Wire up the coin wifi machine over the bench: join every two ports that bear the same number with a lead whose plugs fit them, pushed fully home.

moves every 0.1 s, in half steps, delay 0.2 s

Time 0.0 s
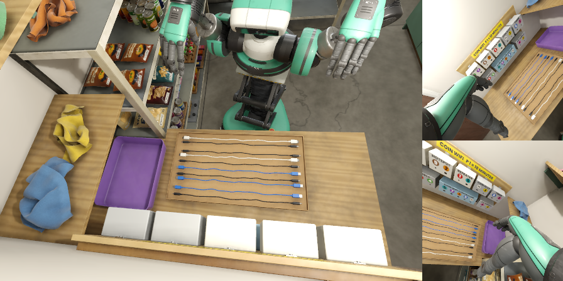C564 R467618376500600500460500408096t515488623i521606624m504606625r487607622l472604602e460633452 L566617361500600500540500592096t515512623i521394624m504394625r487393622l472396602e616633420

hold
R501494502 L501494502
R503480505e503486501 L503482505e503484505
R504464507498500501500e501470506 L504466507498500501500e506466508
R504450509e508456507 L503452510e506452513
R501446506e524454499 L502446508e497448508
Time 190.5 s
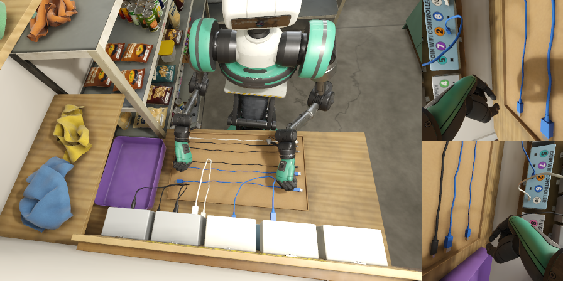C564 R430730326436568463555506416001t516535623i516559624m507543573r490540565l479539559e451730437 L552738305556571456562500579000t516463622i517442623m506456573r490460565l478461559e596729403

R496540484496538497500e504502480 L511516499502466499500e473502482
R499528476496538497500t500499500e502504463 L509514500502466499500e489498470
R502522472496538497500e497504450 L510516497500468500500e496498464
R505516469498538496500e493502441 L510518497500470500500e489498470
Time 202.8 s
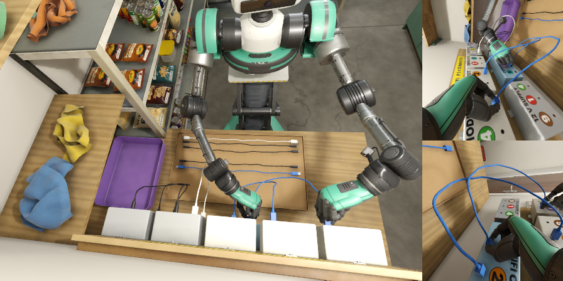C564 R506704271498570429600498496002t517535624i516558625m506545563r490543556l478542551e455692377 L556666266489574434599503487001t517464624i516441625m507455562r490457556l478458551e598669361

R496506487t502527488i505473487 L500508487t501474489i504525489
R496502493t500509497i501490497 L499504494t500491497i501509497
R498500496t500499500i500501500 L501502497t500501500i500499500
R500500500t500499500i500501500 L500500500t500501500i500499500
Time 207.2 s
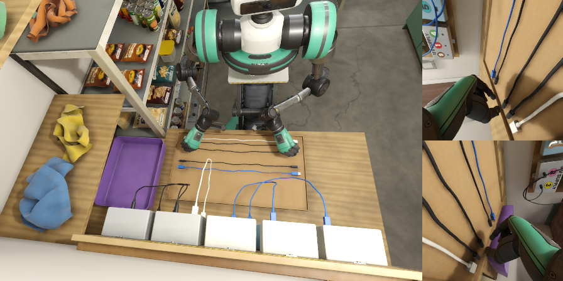C564 R435747360430571511484500401008t515530624i515563625m506543574r490540566l479539560e435721455 L561748349571571496505500600007t515469624i515438626m507457574r490460566l479461559e595730425

R502518499501498502500 L503518501
R502524499 L503522501
R501522497498498501500 L500520500
R499518498 L499518498
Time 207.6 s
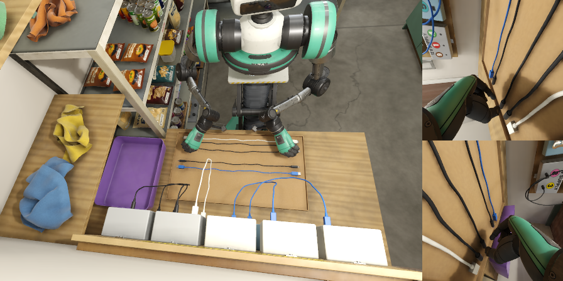C564 R435749360430570511485500401008t515530624i515563625m506543574r490540566l479539560e435721455 L562750349571571496505500600008t515469624i515438626m507457574r490460566l479461559e595730426

R500512496500498500500t500504500i500498500 L500512496t500497500i500504500
R500508496t500506500i500496500 L500506496t500495500i501506500
Rt500506500 L500504496t500499500i501507500
R500502500t500505500i500495500 L499504498t500501500i501507500
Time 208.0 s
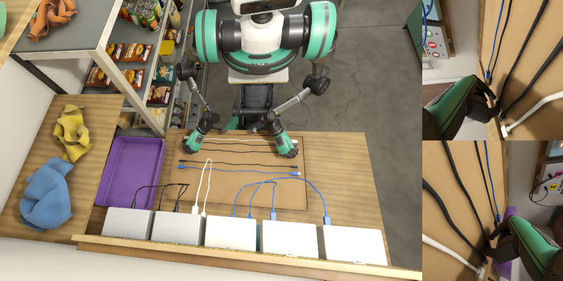C564 R435753359430570510486500401007t515531625i515562625m506543574r490540566l479539560e436721456 L562753348571571496505500600006t515469624i515439626m507457574r490460566l479461559e595730426

Rt500505500i500495500 Lt500499500i500504500
Rt500500499 L501504502t501493498i501504498m500500499r500500499
Rt501504498i501495498l500500499 Lt502488497i502508496m500500497r500500497l500500498
R498504501t502509497i502491496m500500497r500500497l500500497 Lt502487497i502510496l501500497
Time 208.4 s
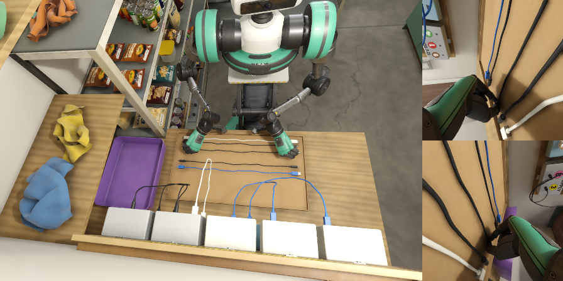C564 R435753359429570510486500401000t514536625i515560626m506543574r490540566l479539560e436721455 L561754348571571496505500600003t514468625i516444627m506457574r490460566l479461559e595730426

Rt502511497i502489496l501500497 Lt501490497i502511496m500500497r500500497
R500500500t501509498i502490497m500500497r500500497 L501500502m500500497r500500497l501499497
R500488500t501507498i501491497m500500497r500500497l501501497 L500490500t501493498i502510497m500500497
R500474496t501506498i501492497m500500497 L500474496503498501500i501509497m500500497r500500497l500500498
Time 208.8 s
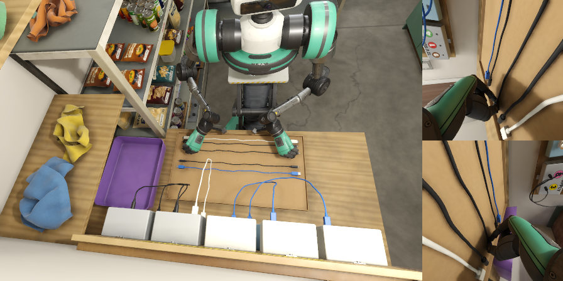C564 R435753359429570510486500401000t515537624i516559625m506544572r490540563l479539557e436721455 L561754348571571496505501600000t515465624i516443626m507456571r490460563l479461557e595730426

R496454479504500498500t501504499i501495499m500500497r500500497 L498454479504498500500t501496499i501506498m500500497r500500497l500500498
R494444461508500498500t500504499i500497499m500500497r500501498l500501498 L497446459507500501500i500505498r499499498
R491458442511500499500l500500499 L495460440509500500500r499499500l500499500
R490480431511500499500m500500499r500501500 L494480429511500499500t500495499m500500501
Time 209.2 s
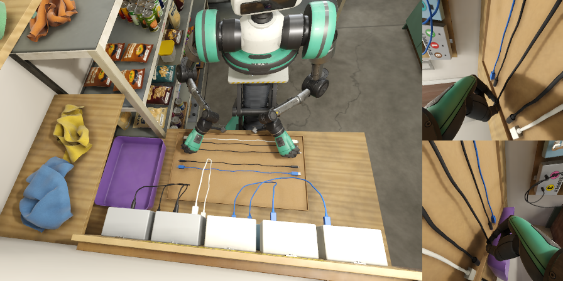C564 R434746356430571511486502401000t515536624i516559626m506544568r490540560l479540554e436722453 L561747345571571498505498600001t515466624i516444626m507456567r491460559l479460554e593730424

R490498427508500498500l500500501 L492498426511500499500l500500501
R490506429508500498500 L493506428509502500500
R489514438508500498500 L496514437507502501500
R493518450508500498500 L497518450507500501500
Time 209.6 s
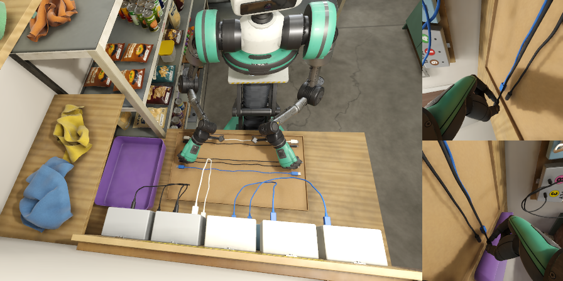C564 R432743342431570516486509401000t515536624i516559625m506544567r490541560l479540554e438724437 L560744331571570504505490599001t515466625i516444626m507456567r490459560l479460554e586729412

R495514471 L499514471504500500500t500494498
Rt501505498i501495498m500500501 Li501506498
Rt501506498i501494498m500501500 Lm500500499
R499498503t500505499i500496499 Lt500495499
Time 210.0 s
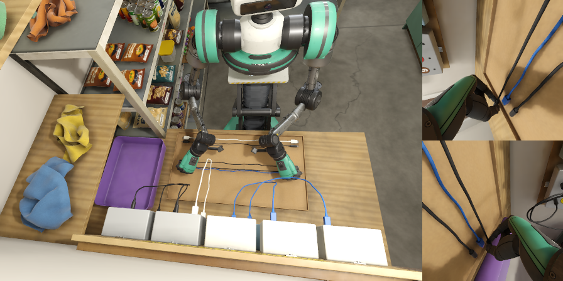C564 R431746333431570520486514402000t515536624i516559625m506544567r490541560l478541554e441724426 L559747322571570507505486599001t515466624i516444626m507456568r490459560l478460554e581726404

Rm499500500 Li501505499
Rm500499501 Lt500495499m500500501
Ri501496499
Lr500500501
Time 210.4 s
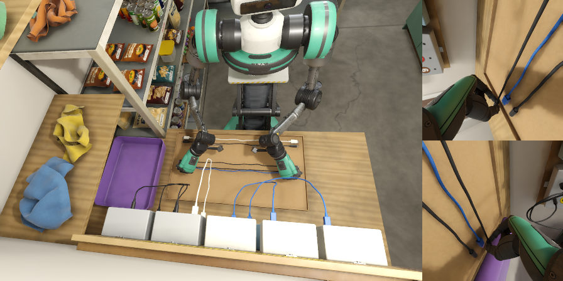C564 R431746333431570520486514402000t515537625i516559625m506544567r490541560l478541554e441724426 L559747322571570506505486599001t515466625i516444626m507456567r490459560l478460554e581726404

hold
R498506501 L502506499
R499514498t499503499r500500501 L504514498t499496499
R499516498l501499501 L504516498i500504499m500500501l501500501
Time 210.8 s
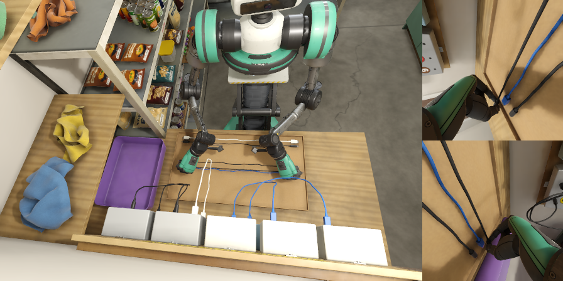C564 R431746333431570519486514402000t516537625i516559626m507544568r490541560l478541554e441724426 L559747322571570506505486599001t515466625i516444626m507456568r490459560l478460555e581726404

R500514500i500497499m500500501 L502514499t499497499r500500501
R501510502t500501500r500500501 L500510500t500497499
R501508502m500500502l500500501 L500508500m500500501r500500501l500500501
R500510500t502500500r500500501 L500506500i501503499r500500501
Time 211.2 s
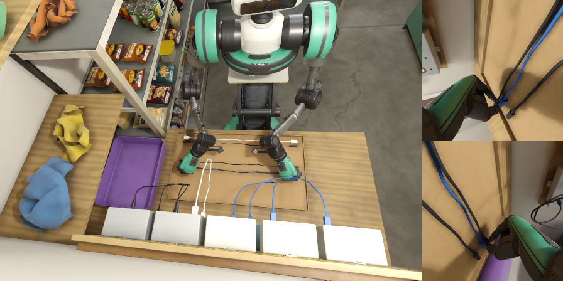C564 R431749333431570520486514402000t514539624i516556625m507544569r490541561l479540555e441724427 L560750322571570506505486599001t514466624i516444626m507456569r490459561l479460555e582727405

R500510500l500500501 L500506500m500500502
R500510500 L498506501
R500512500t504502499r500500501 L498508501i500503499r500500501
Rm500500501 Lt502497500l501501501
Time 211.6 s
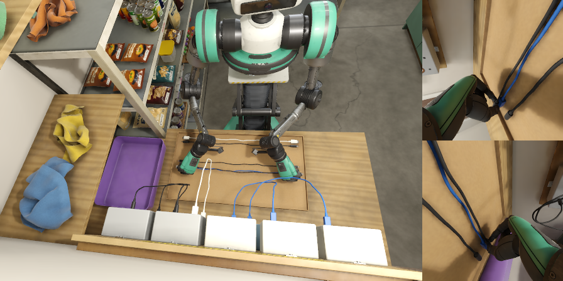C564 R431749333431570519486513402000t512536624i516557625m507544570r490541562l479540556e442724427 L560751322571570506505486599002t514467624i516444626m507456570r490459562l478460556e582727405

hold
hold
Lt503496499
Rl500500501
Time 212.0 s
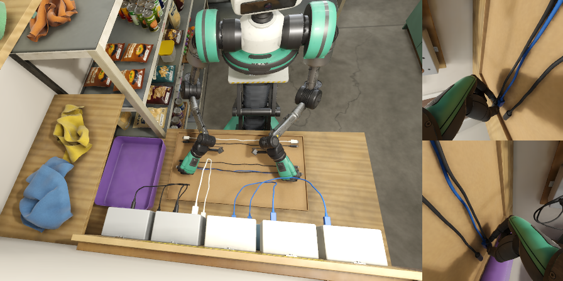C564 R431750333431570520486514402001t512534624i516557625m507544571r490541563l479540556e442724427 L560752322571570506505486599002t513467625i516444626m507456571r490459563l479461557e582727405

R500506500
R500508500
hold
L499502498
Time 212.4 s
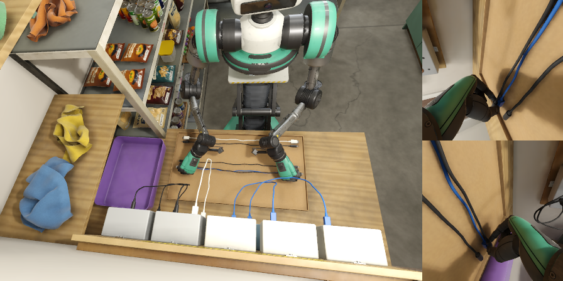C564 R431750334431570520486514402001t512534624i516557625m507544571r490541563l478540557e442725427 L560752322571570506505486599002t514467625i516444626m507456571r490459563l479461557e582727405

Ri500499500
hold
R502498499t503507499i500498500 L500498500t502493498
R504484500500498500500t503512497i501492498m500500499r500500499l501500499 L501482497500502500500t503489497i502508497m500500499r500500499l500500499
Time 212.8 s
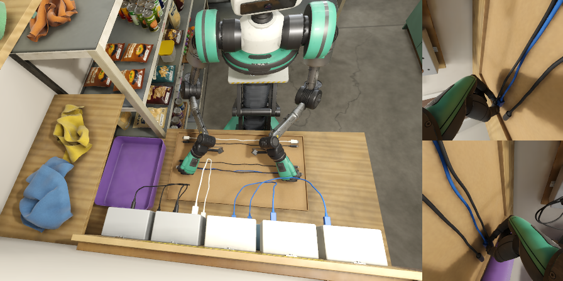C564 R431751333431570520486514402002t514534624i516558625m507544571r490541563l478540557e442725427 L560752322571570506505486599002t514467625i516444626m507456571r490459563l479461557e582727405

R509466500501494502500t503516495i502487495m500500497r499500497l501501498 L501462497501506502500t503484495i502513495m500500497r500500497l500499498e513496489
R521446503503486501500t501509498i502490497 L502444495500516504500t501491498i501509497
R537436506504476503500t500506498i501492497m500500497r500500497l500500498 L505438493499528507500t501493498i501507498m500500497r500500497l501499498
R546434508504470503500m500500497r500501497l500500498e481490498 L509440491500534509500m500500497r500499497l500499498e545494496
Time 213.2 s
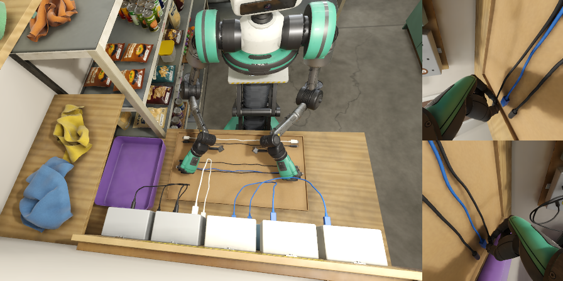C564 R432746333430569518489514402000t516537624i516559626m507544569r490541561l479540556e441724427 L560747321570571504508486599000t515465624i516444626m507456569r490459561l479460556e583727404

R549440509504468503500t500507498m500500497l500500498 L511448490500536509500t501492497i501509497m500500497l500499498e551492495
R553444507504466503500t501510497i502491497m500500497r500501498l500501498 L511452486498536510500t501493498i501508497l500499498
R555446508504464504500t501511497i502490497m500501498r500501498l500501498 L513456485498536510500t501492498i501509497m500499498r500499499
R557442507506464504500t501513496i502488496m500501498 L517456485497536508500t501490497i502510496r500499498l500500499
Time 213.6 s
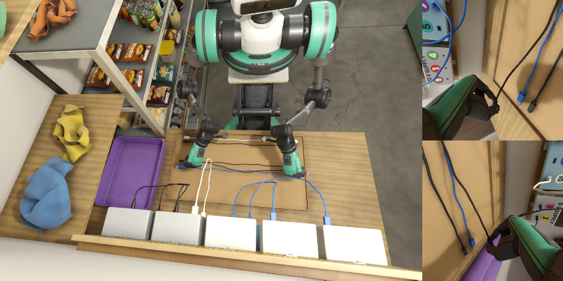C564 R442733335426568503511516402000t515536624i516558625m507544566r490542558l478540553e438723427 L561735318565575487533487593001t515466624i516444626m507456566r490458558l478459553e591725403

R560440508506464504500t501514495i502486495 L522456485497536508500t501488496i502511496m500499498l500500499
R560436504504466503500t501515495i502485494r500501499l500500499 L522456482495536509500t501486496i502513496
R559436502505466502500i503484494m500500499 L524456481495536509500t501485495i502514495
R558436496506466504500 L526460480495536509500t502484495i503516494
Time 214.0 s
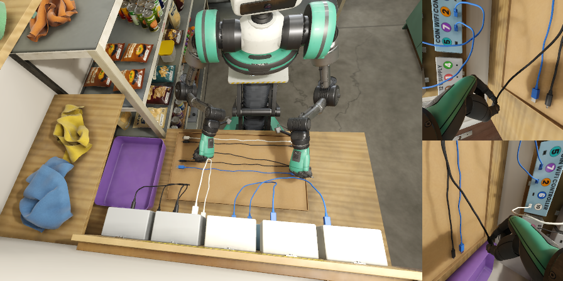C564 R454721336426565485536521409000t515537624i516558625m507545564r490543557l478541552e437721424 L564726314554579470558492581001t515466624i516444625m507455564r490457557l478459552e600724404

R556438488506466504500t502514495i502486495 L526462480494536510500
R556438479504468503500t502512496i501487495 L526466480492536511500
R555438471504468503500t502510497i500489496 L523468480492536511500
R551438463504468504500t502509497i501490497 L523472480494536510500
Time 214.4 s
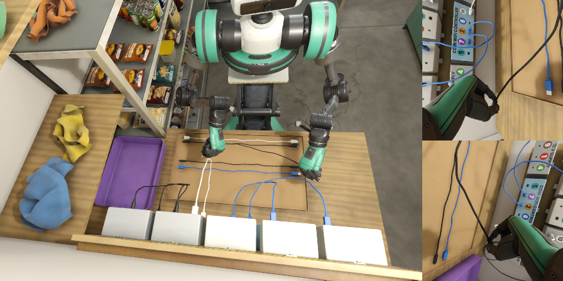C564 R467707334430564469557525421000t514537624i517558625m507545563r490543556l478541551e439719414 L569718310538580454577500563000t515465624i518444626m507455563r490458556l478459552e610720404

R546440457505470502500t502507498i501492498 L521474479491536509500
R545444451504472503500t502509497i502490497 L518478478491536509500
R541448448504472503500t502511497i502488496 L518480478491534509500
R540450445504472503500t501513496i501487495 L516482479489534510500
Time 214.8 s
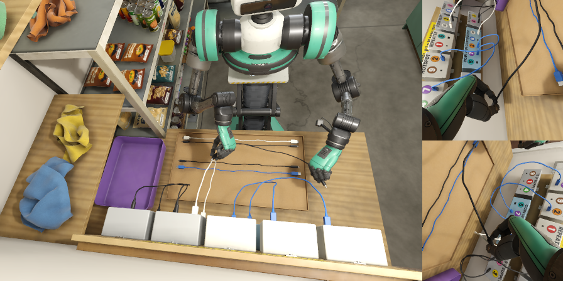C564 R478694325436564456572529437000t515537624i516559626m507545563r490543556l478541551e445713399 L573712305519579441591508541000t515465624i518444626m507455563r490458556l478459552e618716405

R537450444504472503500t501514495i501485494 L512484479489536510500t503487496i501514494l500499499
R534452443504472503500t502516494i502484493 L510486475489536510500t503486495i501516493
R535452440504470503500i503484494e513444454 L505488471489534510500t503487496i501514495
R538450432504468503500e507432452 L495490462488532508500t503485495i502515494
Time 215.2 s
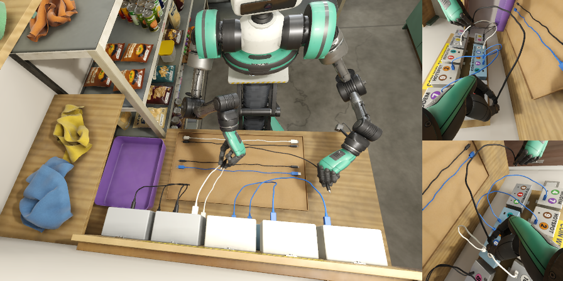C564 R487683313444563446582533454000t514537624i516558625m507545563r490543556l478541551e451704387 L575708299497575434597517515001t515465624i517444626m507455563r490457556l478458551e622713404

R540446427504466504500e504420454 L481492453488528508500t502489497i502510497
R537448421504464504500e498406456 L461496439494518505500t501493498i501507498
R533450419504466503500e502404463 L443498430496508502500l501501501
R521462420503472501500e508414471 L438500428t501492498i501509497m500500501
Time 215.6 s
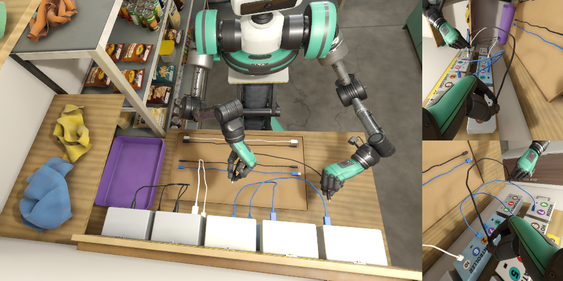C564 R496673298456564437589537475000t514538624i516558625m507545563r490543556l478541551e454690376 L573706290478569431597523493001t516465624i516444626m507455563r490457556l478458551e619710396

R513472427501480502500e517430480 L443500435500500500500t501491497i501511496
R505486442500490500500e520452486 L457500450500500500500t501489496i502512495
R502494459 L470500466t501487496i502513495m500500499
R500498478498498501500 L485500483t502485495i503514494l500500499
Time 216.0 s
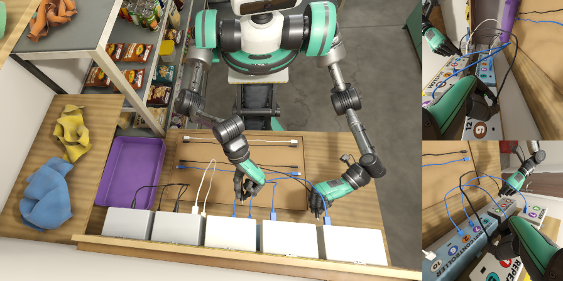C564 R501665282466564431591540492000t514538624i516558625m507545563r490543556l478541551e456671370 L560706276476568431597524490001t516466624i516444626m507455564r490457556l478459551e609705382

R499498494498498501500t502510497i502488496 L496498496t501490497i501509497
Rt502506498i501492497 Lt501493498i501507498
Rm500500501 Lm500500501l500500501
Rt501506498r500499501l501500501
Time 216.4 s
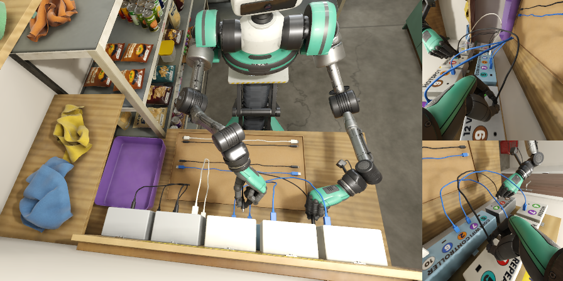C564 R501665277467564431592540493000t515537624i517558626m507545563r490543556l478541551e459667368 L558706272476568431597524490001t515466624i516444626m507455563r490457556l478459551e605703378

Rt501507498 Lr500500501
hold
hold
hold
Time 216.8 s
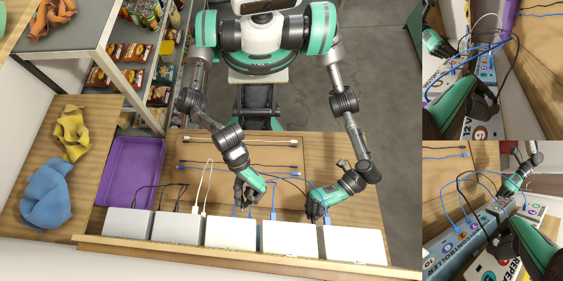C564 R501665277467564431592539493000t515536624i516558625m507545564r490543557l478541552e458668369 L558706272476568431597524490001t516466624i516443626m507455564r490457557l478459552e605703378

hold
hold
hold
hold
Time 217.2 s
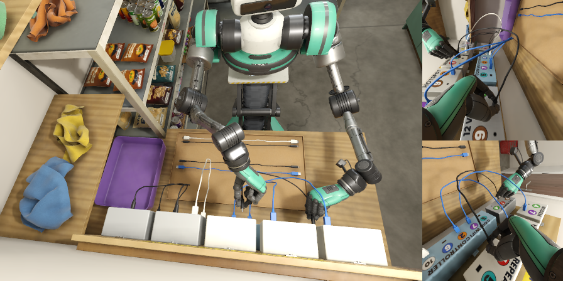C564 R501665278467564431592539493000t515536624i516558625m507545564r490542557l478541552e458668369 L558706272476568431597523490001t516466624i516443626m507455564r490457557l478459552e605703378

hold
R502498490506504499500 L496500497506504499500
R502498481513510498500 L495502494511510499500
R503498479513508498500 L496502493509508500500
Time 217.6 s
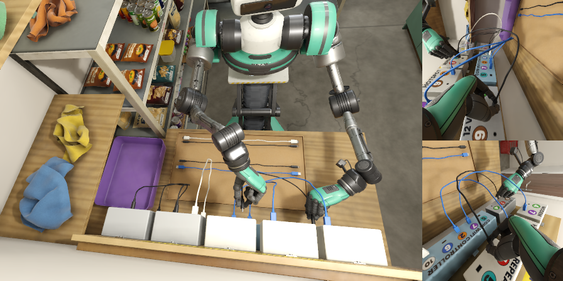C564 R501665277467565431592539493000t515536624i516558625m507545564r490542557l478541552e458668369 L558707272476569431597523490001t516466624i516443626m507455564r490457557l478459552e605703378

R501500479508506498500 L499500494506506499500
hold
R499498498 Lt500493498i502509497m500501501
L498500501
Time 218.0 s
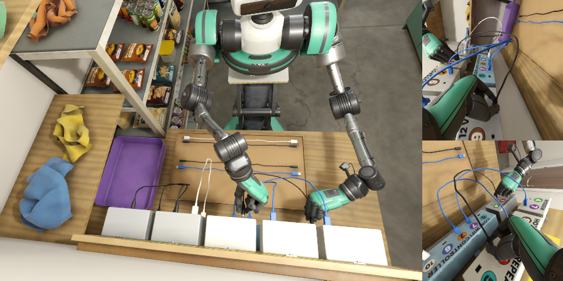C564 R501665273464570438592539491000t515536624i516558625m507545564r490542557l478541552e465661367 L557707271473573437596524486001t516466624i516443626m507455564r490457557l478459552e603699374

hold
L500500500
hold
hold
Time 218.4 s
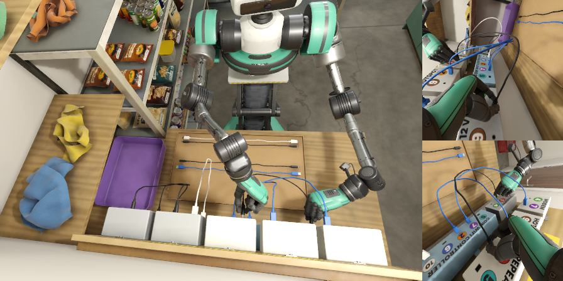C564 R501665273464570438592539491000t515536624i516558625m507545564r490542557l478541552e465660367 L557707271473573437596523486001t515466624i517444626m507456565r490457557l478459552e603698374

hold
hold
R499500498498502501500 L500498500500494500500
R499500498496502502500t500507498i501493498m500500501 L501498497500490500500i500508497
R500500496 L500500496i500507498l501500501
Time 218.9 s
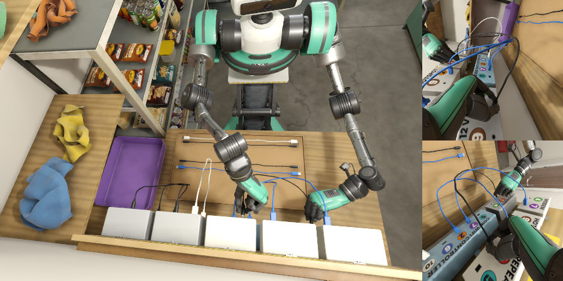C564 R501665273464570438592539491000t515536624i516558625m507545564r490542557l478541552e465660367 L557707271473573437596523486001t515466624i517444626m507456565r490457557l478459552e603698374

R499498494r500500501l500500501 L499500494500498500500t501494499
R499498494m500500501 L498498492r500500501
R499500494i500493498 L499500489m500500501
R499500489 L499500489
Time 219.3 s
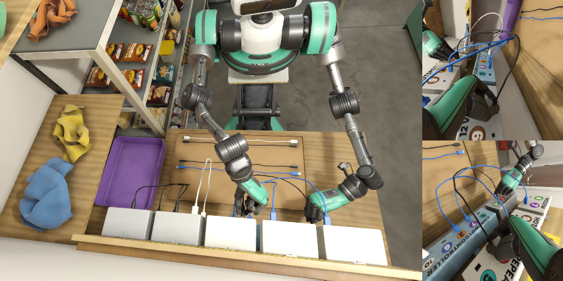C564 R501665272463569437591539490000t514536624i517558625m507545564r490542557l478541552e465660367 L557707270476573436597523490001t515466624i516444626m507456565r490457557l478459552e603699374

R498502487 L499500489t499493498
Rt500508498i502491497 Lt499491497i502509497
Rt499509498i502490497m500500499r499500499l500500499 L500502491t499490497i502510496m500500499r499500499l500500499
Rt499511497i502489496r499500498 Lt499489497i502511496m500499498r499500498
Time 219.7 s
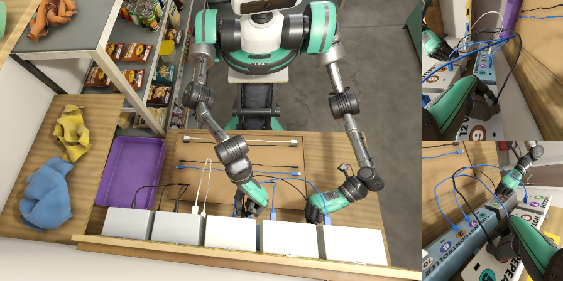C564 R501665271463569437591539490000t515536624i516558625m507545565r490543558l478541553e467659367 L557707269476573436597523490001t516466625i516444626m507456565r490457558l479459553e602698373

Rt499512496i502488496m500500498 Lt499488496i502512495
Rt499513495i502487495r500501499l500501499 Lt499487496i502514495l500500499
Rt499515495i502486495 Lt499485495i502515494m500500499r500499499
R498502492i501485494 L499500494i502516494
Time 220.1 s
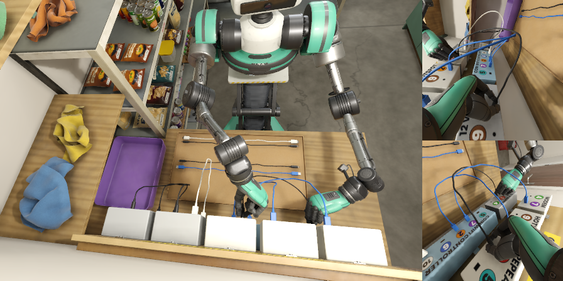C564 R501665271463569437591539490000t516536625i517558625m507545564r489542557l478541552e467659367 L557707269476573436597523490001t516466624i517444626m507455564r490458557l478459552e602697373

Rt499515495 L498500492t499484495
R498502492i502484494 L500502491
R497502490
L498504492
